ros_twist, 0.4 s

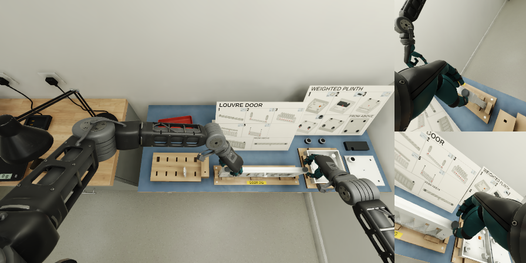R 481 -408 992, 1 1 -100, 99 15 1, 32, tips 15 23 124, 24 70 126, 6 70 126, -10 40 66. L 390 -74 990, 0 0 -100, 32 95 0, 33, tips 15 -23 125, 24 -70 126, 7 -71 125, -10 -40 66. Base. Head 16 67. Camera 216 16 1732, 38 10 -92, 27 -96 0

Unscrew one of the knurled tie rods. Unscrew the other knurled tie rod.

right_twist: {linear: {x: 0.000, y: -0.003, z: -0.001}, angular: {x: 0.00, y: -0.01, z: -1.83}}
right_gripper: {position: 0.031}
right_thumb: {thumb_x: 0.000, thumb_y: 0.000, thumb_z: 0.000}
right_index: {index_x: 0.000, index_y: 0.000, index_z: 0.000}
right_middle: {middle_x: 0.000, middle_y: 0.000, middle_z: 0.000}
right_ring: {ring_x: 0.000, ring_y: 0.000, ring_z: 0.000}
left_twist: {linear: {x: -0.002, y: 0.000, z: 0.000}, angular: {x: 0.00, y: -0.01, z: -1.83}}
left_gripper: {position: 0.033}
left_thumb: {thumb_x: 0.000, thumb_y: 0.000, thumb_z: 0.000}
left_index: {index_x: 0.000, index_y: 0.000, index_z: 0.000}
left_middle: {middle_x: 0.000, middle_y: 0.000, middle_z: 0.000}
left_ring: {ring_x: 0.000, ring_y: 0.000, ring_z: 0.000}
cmd_vel: {linear: {x: 0.000, y: 0.000}, angular: {z: 0.000}}
head: {pan: 0.00, tilt: 0.00}
